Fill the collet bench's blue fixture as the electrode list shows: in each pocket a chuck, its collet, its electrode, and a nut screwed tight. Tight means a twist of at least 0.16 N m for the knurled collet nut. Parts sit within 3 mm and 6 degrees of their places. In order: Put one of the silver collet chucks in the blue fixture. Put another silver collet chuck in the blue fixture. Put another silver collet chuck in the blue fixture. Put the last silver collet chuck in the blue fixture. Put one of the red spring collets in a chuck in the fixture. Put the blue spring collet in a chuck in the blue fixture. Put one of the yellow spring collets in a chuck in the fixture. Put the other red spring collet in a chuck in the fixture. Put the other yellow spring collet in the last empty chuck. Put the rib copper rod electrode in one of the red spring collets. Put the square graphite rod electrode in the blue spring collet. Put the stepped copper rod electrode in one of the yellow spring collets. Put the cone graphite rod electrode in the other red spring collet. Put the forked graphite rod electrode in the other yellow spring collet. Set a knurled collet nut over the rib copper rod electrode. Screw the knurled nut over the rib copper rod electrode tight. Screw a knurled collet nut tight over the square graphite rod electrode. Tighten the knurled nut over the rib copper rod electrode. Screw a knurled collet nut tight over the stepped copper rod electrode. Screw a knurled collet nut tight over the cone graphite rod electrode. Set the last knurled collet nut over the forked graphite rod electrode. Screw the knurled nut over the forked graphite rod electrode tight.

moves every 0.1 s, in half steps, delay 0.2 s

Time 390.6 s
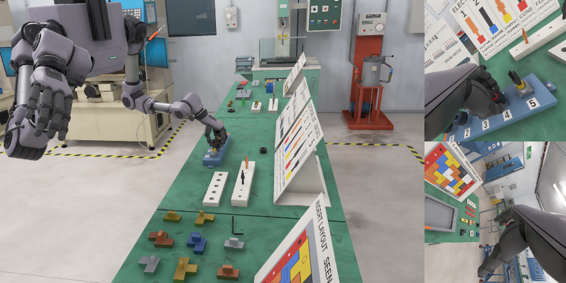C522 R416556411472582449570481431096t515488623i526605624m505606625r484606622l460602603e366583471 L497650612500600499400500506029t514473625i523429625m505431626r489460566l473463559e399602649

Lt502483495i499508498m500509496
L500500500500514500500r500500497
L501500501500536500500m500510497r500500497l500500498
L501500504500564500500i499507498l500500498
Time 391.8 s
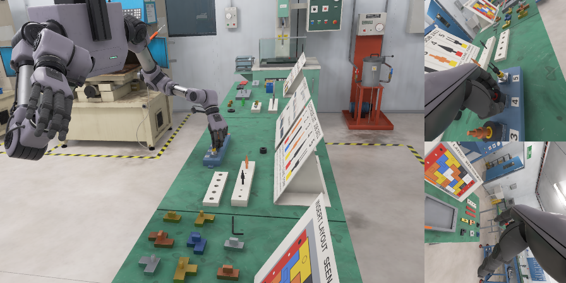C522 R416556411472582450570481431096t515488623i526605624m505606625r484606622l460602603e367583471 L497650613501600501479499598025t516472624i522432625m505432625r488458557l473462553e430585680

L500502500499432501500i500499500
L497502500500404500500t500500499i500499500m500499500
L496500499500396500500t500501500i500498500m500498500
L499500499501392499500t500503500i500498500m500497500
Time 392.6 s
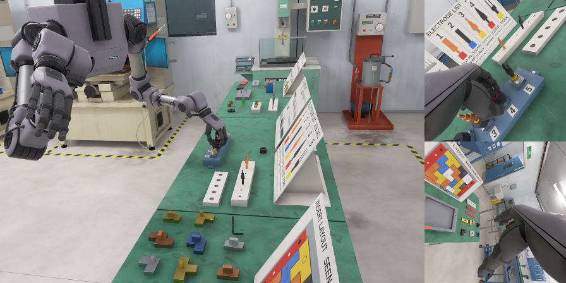C522 R416556411472582450570481431096t515488623i526605624m505606625r484606622l460602603e366583471 L497650612499600499406499533033t516476624i523428625m505429625r488459559l473463555e402599657

L500500500501516499500t500497500i500499500
L500500503503560500500i500501500m500502500
L501500504503588500500t501492498i500504499m500505498r500500497l500500498
L503500503500602500500t501486496i499508498m500508497
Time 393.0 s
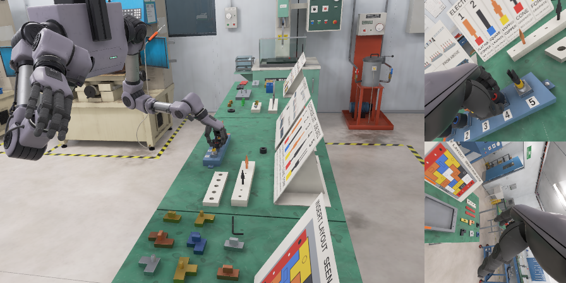C522 R416556411472582450570481431096t515488623i526605624m505606625r484606622l460602603e367583471 L497651612500600499403500524029t515473624i523430625m505429625r489460566l473463559e402599658

L501498501499608501500t501485496i499509498l500500497
L501498501499608501500i499509498m500507498r500500497
L501498501499608501500l500500498
L501498501497578500500t500494498i500504499m500503499r500500499l500500499
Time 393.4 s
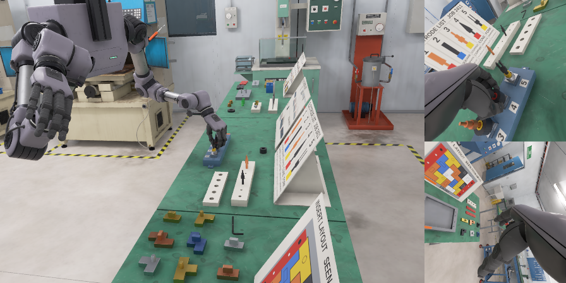C522 R416556411472582450570481431096t515488623i526605624m505606625r484606622l460602603e367583471 L497651613500600501445499584025t516471624i522431625m505432624r489460563l473463557e422588679

Lt500501500i500499500m500499500r500500502l500500501
L500498500499480501500
L500500500500432503500t500501500i500499500m500499500
L499500499499404501500i500499500m500499500
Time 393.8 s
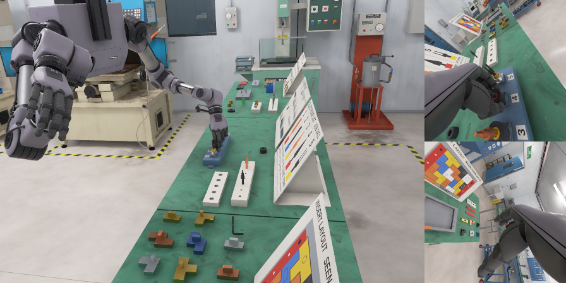C522 R416556411472582450570481431096t515488623i526605624m505606625r484606622l460602603e367583471 L498651613501600500484500599028t516473624i523430625m505431625r489460562l473463556e429585681

L497500497500398500500t500502500i500499500m500498500
L499500496501392499500
L499500496501392499500r500500503l500500502
L499498496501406499500t499498500i500503500m500503500
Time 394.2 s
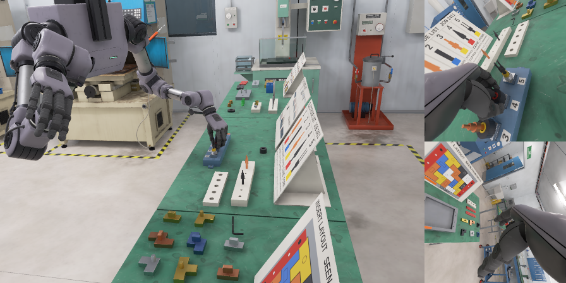C522 R416556411472582450570481431096t515488623i526605624m505606625r484606622l460602603e366583471 L497651613499600500425499566031t516474624i523428625m505429625r489459563l473463557e410594669

L499500499501426499500i500504500m500504500l500500502
L500500500503468497500i500504500
L500500500501516499500t500502500i500499500m500499500
L500502503503560500500t501495499i500502499m500502499r500500499
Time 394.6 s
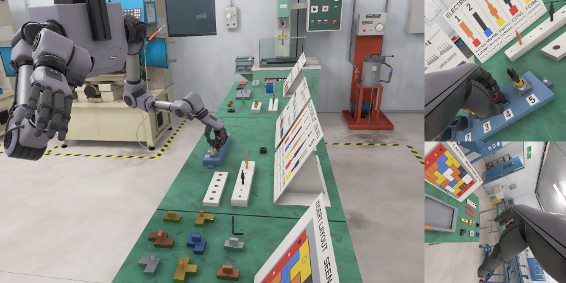C522 R416556411472582449570481431096t515488623i526605624m505606625r484606622l460602603e366583471 L497650612499600499401500511028t515474624i523430625m505430625r489459566l473463559e400601651

L501502504503588500500t501488497i500505499m500505498r500500497l500500498
L500500503500602500500t501484496i499508498m500508498
L501498501499608501500r500500497l500500497
L501498501499608501500i499508498r500500497
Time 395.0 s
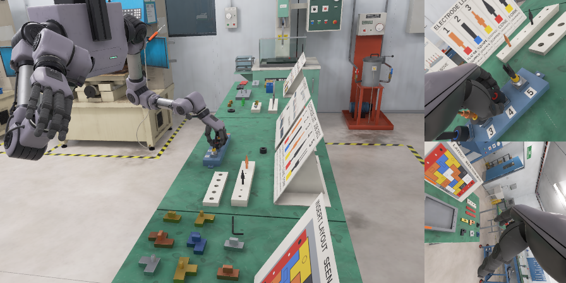C522 R416556411472582450570481431096t515488623i526605624m505606625r484606622l460602603e367583471 L497651612500600501417499556027t516473624i522431625m505431624r489459565l473463558e410594670

L501498501499606501500l500500498
L503498500497578503500r500500497l500500498
L503498500497536503500t501486496r500500497l500500498
L500498500
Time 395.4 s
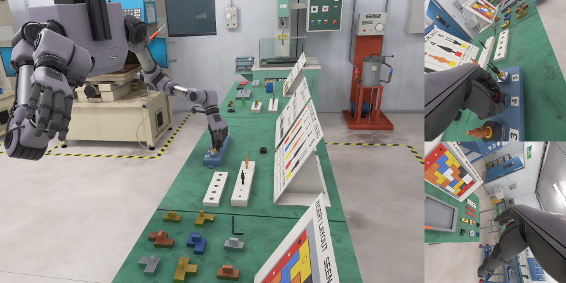C522 R416556411472582450570481431096t515488623i526605624m505606625r484606622l460602603e367583471 L497651613501600501479499598026t515472624i522431625m505432625r489459561l473463556e430585680

Lr500499497l500499498
hold
Lt500490497i500506499m500505498l500500499
L501498499500498500500t500497500i500502500m500501500r500501501l500501501
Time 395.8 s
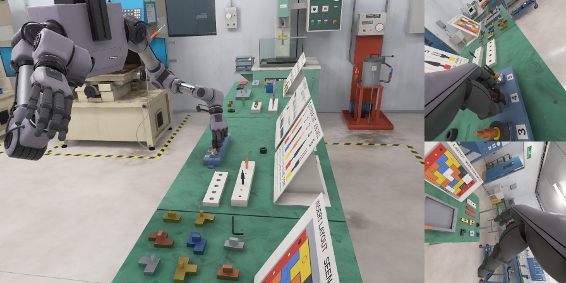C522 R416556411472582450570481431096t515488623i526605624m505606625r484606622l460602603e367583471 L497651613500600500488500599026t515472624i522431625m505432625r488459558l473462553e431585680

L500498500500488500500t500501500i500499500m500499500r500501502
L500500500500450500500
L499502499500414500500i500499500m500499500
L496502499500398500500t500501500i500499500m500499500
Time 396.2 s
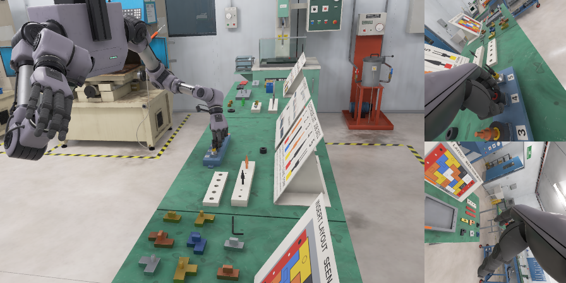C522 R416556411472582450570481431096t515488623i526605624m505606625r484606622l460602603e366583471 L498651613500600500480500598029t515474624i523430625m505430625r488459558l473463554e428585681

L497500497501394499500t500502500i500498500m500498500
L500500497501396499500
L500500497500398497500t500499500i500502500m500502500r500501507l500500506
L499500499503414497500t500496500i500504500m500505500
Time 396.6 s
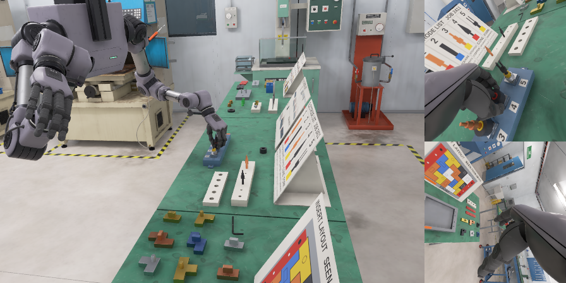C522 R416556411472582450570481431096t515488623i526605624m505606625r484606622l460602603e366583471 L497651613499600500419499558031t515475624i523428625m505429625r488459559l473463554e407596666

L499500499503444497500r500500506
L500500500501492499500t500500501i500504500m500502500
L500502503501538501500t500497499i500501500m500502499l500500499
L500502503501576501500t501490497i500503499m500505498r500500497l500500498
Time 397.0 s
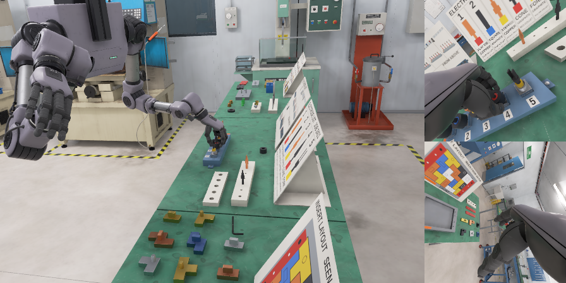C522 R416556411472582449570481431096t515488623i526605624m505606625r484606622l460602603e366583471 L497651612500600499401500511028t515474624i522431625m505431626r489460566l473463560e400601652

L500500503500598500500t501483495i500506498m500507497l500500497
L500500503500606500500i499508498
L501498501500608500500i499509498m500507498r500500497l500500497
L501498501499608501500
